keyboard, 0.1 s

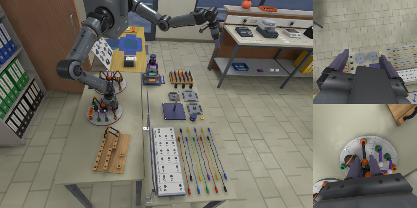R -274 1015 879, 0 100 0, -56 0 -83, 28. L 490 542 1147, 50 87 -6, -21 5 -98, 94. Base. Camera 1133, 6 73 68, 100 -8 0

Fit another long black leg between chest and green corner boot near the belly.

R> r3
